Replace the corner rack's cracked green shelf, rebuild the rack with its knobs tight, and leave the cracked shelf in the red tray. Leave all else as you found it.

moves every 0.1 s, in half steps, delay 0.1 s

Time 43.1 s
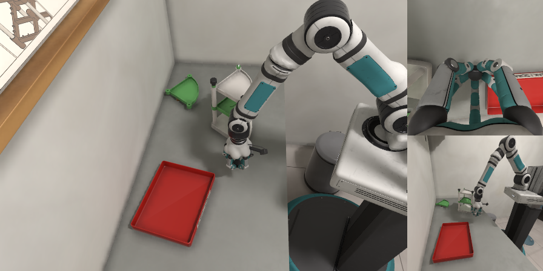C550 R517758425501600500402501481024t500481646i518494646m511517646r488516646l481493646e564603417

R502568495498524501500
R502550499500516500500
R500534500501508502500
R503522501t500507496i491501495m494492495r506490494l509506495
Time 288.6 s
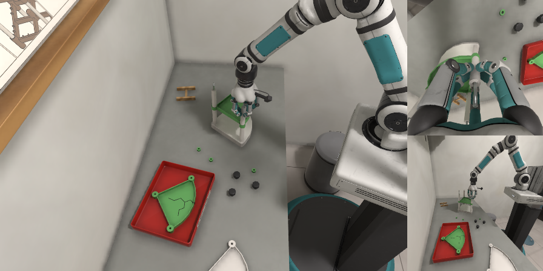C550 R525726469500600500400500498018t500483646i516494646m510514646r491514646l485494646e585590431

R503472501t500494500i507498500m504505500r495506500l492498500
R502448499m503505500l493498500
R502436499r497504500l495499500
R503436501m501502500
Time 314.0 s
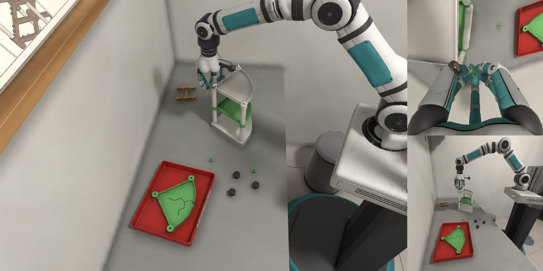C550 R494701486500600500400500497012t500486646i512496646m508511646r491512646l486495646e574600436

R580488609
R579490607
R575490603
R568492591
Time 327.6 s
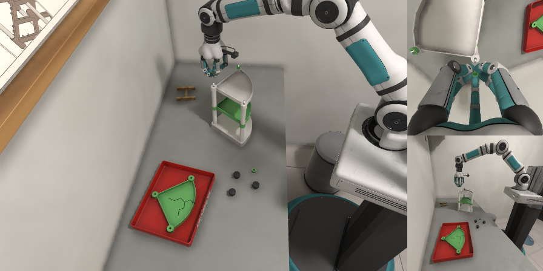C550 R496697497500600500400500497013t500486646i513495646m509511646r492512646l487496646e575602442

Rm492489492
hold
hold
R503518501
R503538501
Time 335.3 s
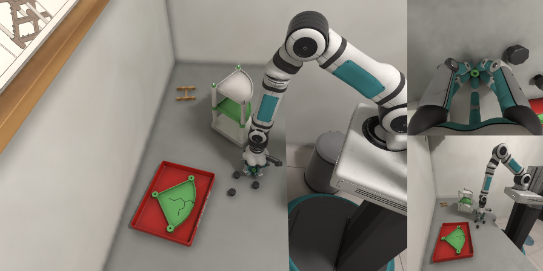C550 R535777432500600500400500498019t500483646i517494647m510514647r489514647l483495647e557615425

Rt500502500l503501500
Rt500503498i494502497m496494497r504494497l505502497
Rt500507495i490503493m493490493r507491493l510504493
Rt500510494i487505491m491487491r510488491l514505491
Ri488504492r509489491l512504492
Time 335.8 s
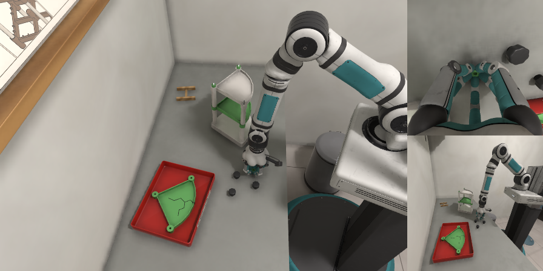C550 R535777432500600500400500498014t500485646i513495646m509512646r491512646l487495646e557615425

Rm492489492r508489492
Rr507489492
Rl511505494
R503498501
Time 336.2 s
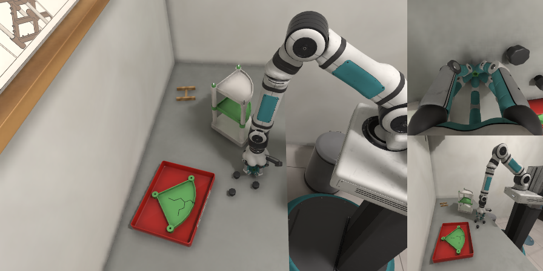C550 R535777432500600500400500498012t500486646i513495645m508512646r492511645l487495645e557615425

R503488501
R503474501
R503454501
R502434499
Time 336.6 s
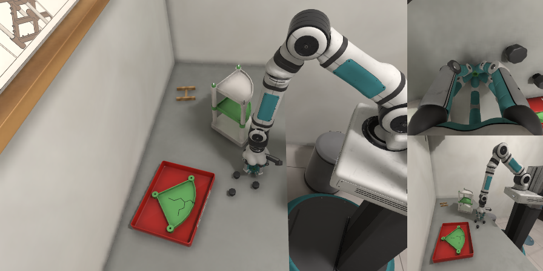C550 R536775432500600500400500498013t500486646i513495645m508512646r492511645l487495646e558613425

R500408500
R503390501m494488493r507489493l511505493
R503380501
R501376502
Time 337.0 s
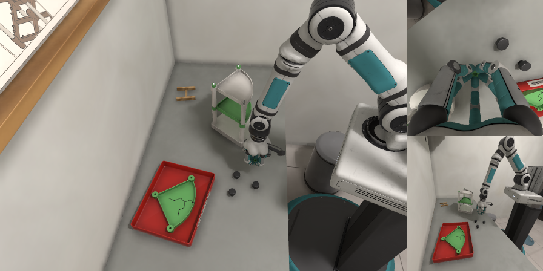C550 R535759431500600500400500498013t500486646i513495645m508512646r492511645l487495646e570598421

R500376504
R500378509
R495382525
R489388544
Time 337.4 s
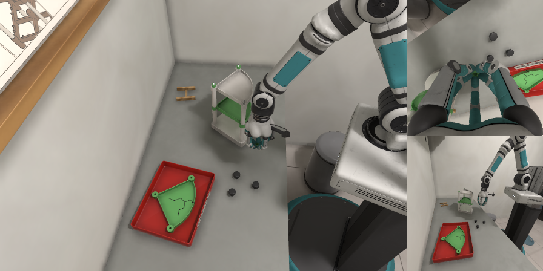C550 R535730432499600500400499497013t500486646i513495645m508512646r492511646l487495645e591583416

R481398562i489505494m493488492r506488493
R477408577
R475424590
R473442595
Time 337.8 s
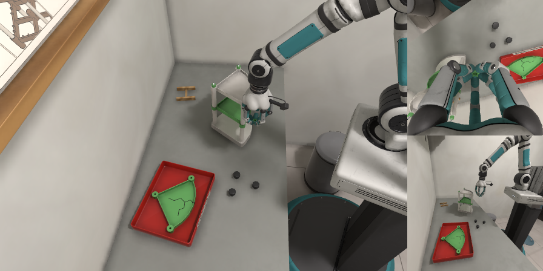C550 R532707444500600500400500497013t500486646i513496646m508512646r491511646l487495645e603578415

R475462590
R480476578
R486484559
R490490541
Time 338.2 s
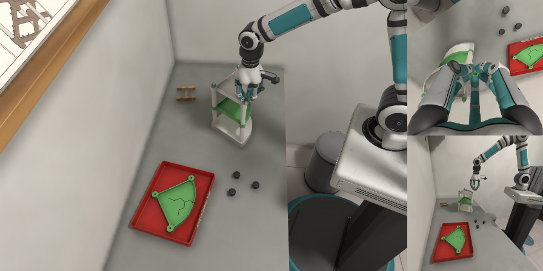C550 R527699461500600499400500497013t500486646i514496646m508512646r491511646l487495645e600580421

R497494520
R501498506
hold
hold
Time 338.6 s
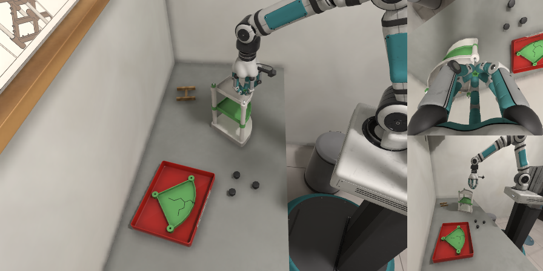C550 R525697469500600500400500498013t500486646i514496646m508512646r491511646l487495645e598581423

hold
hold
R502500499
hold
Ri488503493l510506493
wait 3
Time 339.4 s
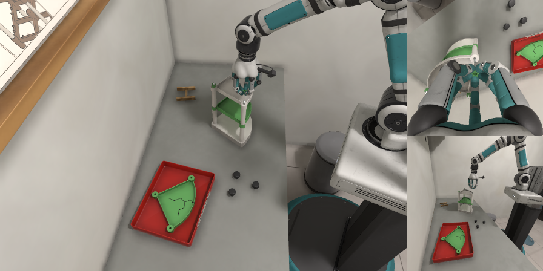C550 R525697469500600500400500498013t500486646i513495646m508512646r491511646l487495645e598581423

hold
hold
R503518501
R503538501
R503542501
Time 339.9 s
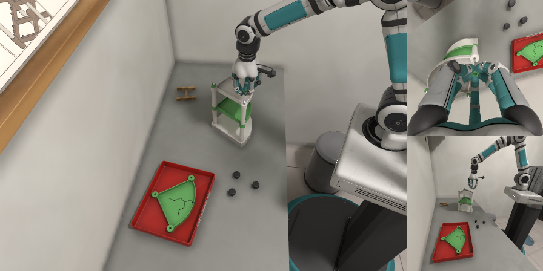C550 R525699469500600500400500498013t500486646i513495646m508512646r491511646l487496645e598581423

R503534501
R504522500
R504514500
R503510501
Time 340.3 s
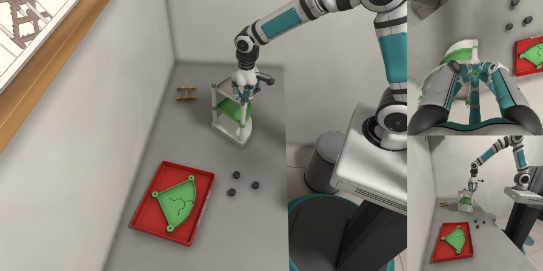C550 R525706469500600500400500498013t500486646i513495646m508512646r491511646l487496645e594583425

R502508499
hold
R503500501t500510494i489505493l510505494
hold
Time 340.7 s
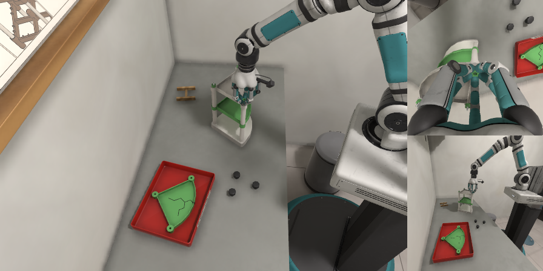C550 R525709469500600500400500498013t500486646i513495646m508512646r491511646l487496645e593584426

R503498501
R502500499
R502508499
R503516501
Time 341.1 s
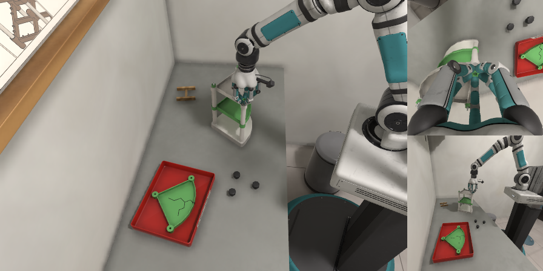C550 R525709469500600500400500498013t500486645i513496645m508512646r491511646l487495645e593584426

R503518501
R503514501
hold
R503500501
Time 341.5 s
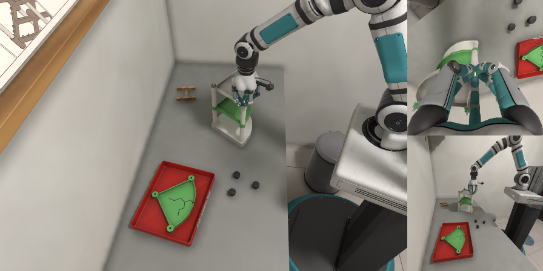C550 R525712469500600500400500498013t500486645i513496645m508512646r491511646l487495645e592585427

Ri489503494m493487492r507488492
hold
Rt500507496i492502496m495490494r505491494l508504496
Rt500503499i497501499m498497498r502497498l503501499
Rt500499500i501500500m500501500r500501500l499500500
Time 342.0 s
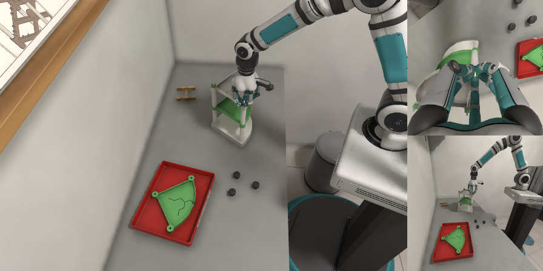C550 R525713469500600500400500498013t500486646i513496645m508512646r491511646l487495645e591585427

hold
Rm501500500r499500500l499500500
Rt500499500i501500500m501500500r499500500l499500500
R504496498t500497500i503499500m502502500r498502500l497499500
R504472498t500492500i508498500m505506500r495507500l492498500
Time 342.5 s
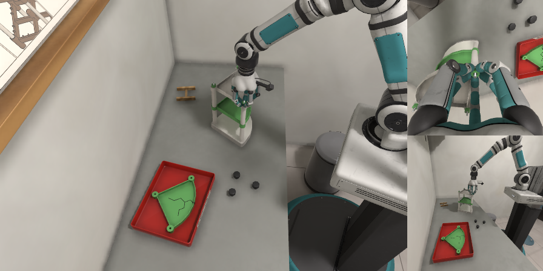C550 R525713469500600500400500498017t500484646i515495646m510514646r490513646l485495646e591585427

R502448499t500489500i510497500m506509500r493509500l489497500
R500438487t500492501i509497501l491497501
R496446466r497505501
R489472431t500498501
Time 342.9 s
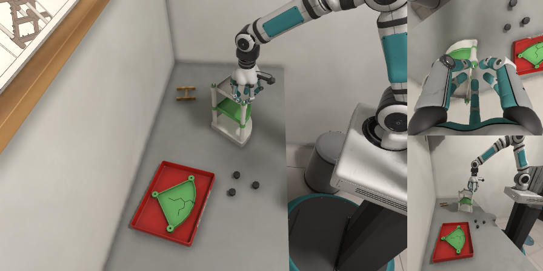C550 R525702466500600500400500498037t500473646i525492646m515522646r484521646l475492646e596582424

R484504400t500499500
R483538391l499500500
R485566399
R486586413
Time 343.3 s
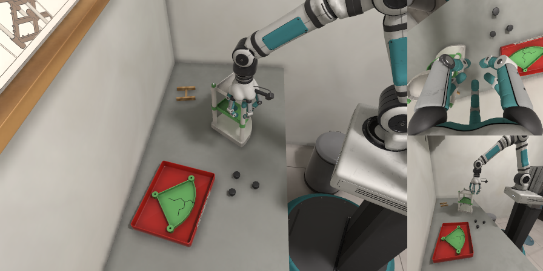C550 R521706446500600501400500498040t500472647i526492646m516523646r483523647l474491646e596581417

R488596425
R493606440
R496614457
R498618470
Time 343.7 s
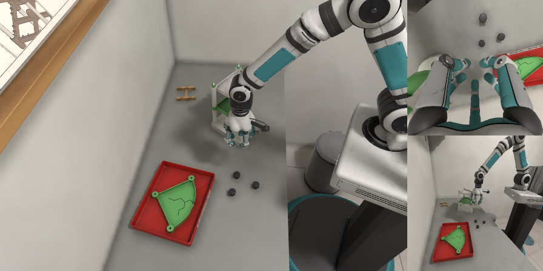C550 R518728431501600500400501498040t500472647i526492647m516523646r483523647l473491646e584586415

R499616476
R499602480
R500584487
R502562490
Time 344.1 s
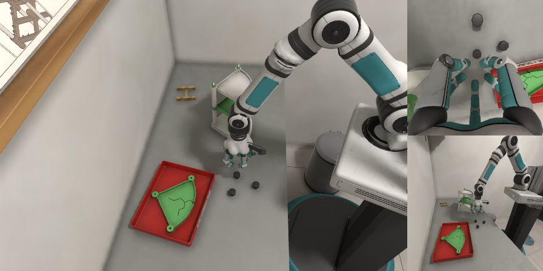C550 R517752426501600500400501498040t500472647i526492647m516523646r483523647l473491646e567599416

R501542493
R502520495
R502506499
hold
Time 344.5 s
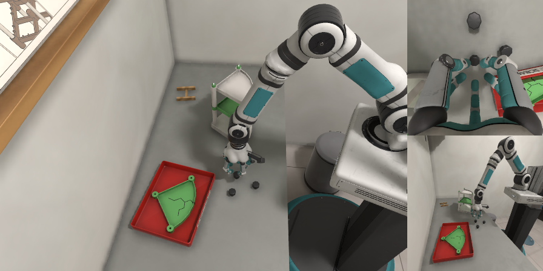C550 R516760424500600500400500498040t500472647i526492647m516523646r483523647l473491646e561606416

hold
hold
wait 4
R503518501
R504540503
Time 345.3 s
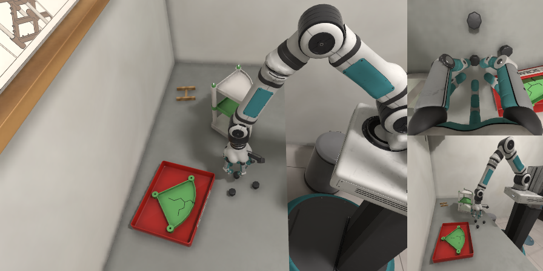C550 R516760424500600500400500498040t500472647i526492647m516523646r483523647l473491646e561606416

R504552503
R504550500
R503542501
R503530501
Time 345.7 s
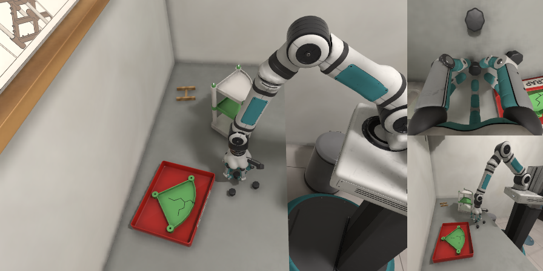C550 R517770424500600500400500498040t500472647i526492647m516523646r483523647l473491646e556613417

R503516501
hold
hold
hold
Rt500503500i497501500m499497500r503497500l503501500
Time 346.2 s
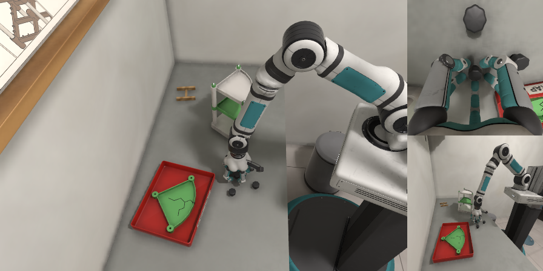C550 R517774424500600500400500498040t500472647i526492647m516523646r483523647l473491646e553617418

Rt500507500i494502500m497495500r503496500l506502500
Rt500507500i495501500m495492500r503495499l509503500
Rt500505500i495501500m497496500r503495500l505502500
Rt500505500i495502500m497496500r503496500l505502500
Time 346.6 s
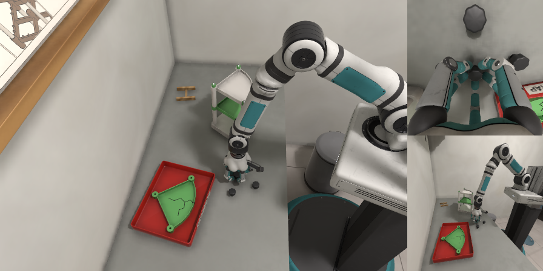C550 R517774424500600500400500498028t500479647i522493647m513518647r486519647l479493647e553617418

Rt500501500i497501500m499499500r502498500l501500500
Rt500504498i495502497m496494497r503496497l507502497
Rt500507496i490503494m493490494r506491494l512504494
Rt500508495i489503493m492489493r507490493l513504493
Rt500506497i492502496m494492495r505493496l510504495
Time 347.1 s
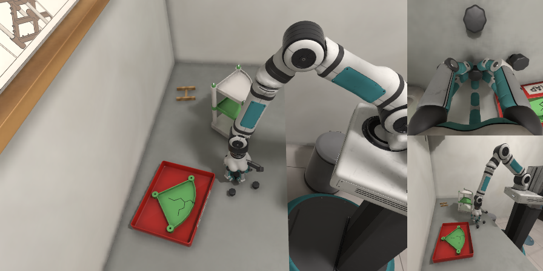C550 R517774424500600500400500498025t500480647i519494646m512517647r488517647l481494647e553617418

Rt500506497
hold
hold
R503488501
R503472501
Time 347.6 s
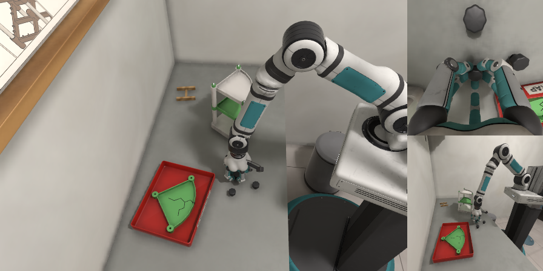C550 R517774424500600500400500498025t500480646i519494646m512516647r488516646l481494647e553617418

R501452502500492500500
R503434505500480500500
R502408512500470500500
R502388517500462500500
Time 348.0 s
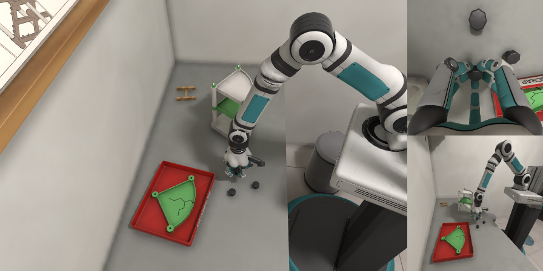C550 R517767425500600500400500493025t500480646i519494646m512516647r488516646l481494647e558610417

R501378520500460500500
R503378523500460500500t500508496i491503495m493490494r506492494l512504493
R505378527499458498500i489503494m492489493r507490493l513505492
R502380530499458498500t500509496i489504494m491489493
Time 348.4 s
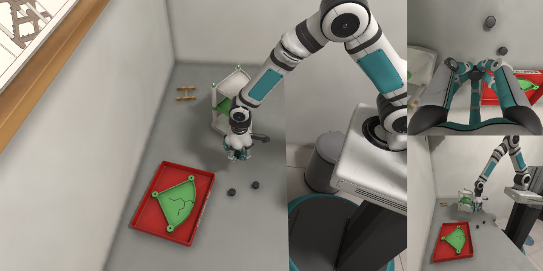C550 R517740429499600500407499462025t500480646i519494646m512516646r488516646l481494647e574593416

R502386542500458500500l513505493
R505392556500458500500
R507400573501458497500
R506412585501458497500
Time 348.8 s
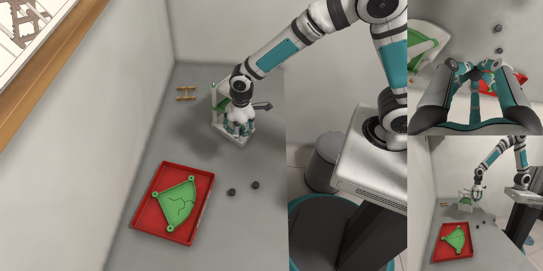C550 R518715438499600500424499435024t500480646i519494646m512516646r488516646l481494646e590583416

R507430598500458500500
R508448609500458500500
R508466618500456500500
R508482622502456499500
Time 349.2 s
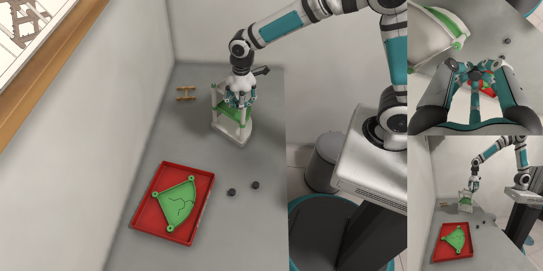C550 R519700458500600499448499415024t500480646i519494646m512516646r488516646l481494646e595582421

R509492624502458499500
R511496623500460500500
R511498623501458502500
R510498621503458501500
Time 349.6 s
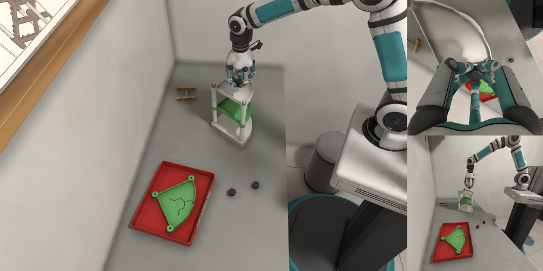C550 R521697485500600499477499403024t500480646i519494646m512516646r488516646l481494646e592586432

R509498620503460501500
R509498615503462501500
R508498602502466499500
R508498584500470500500t500509495i489502494m492488492r507491494
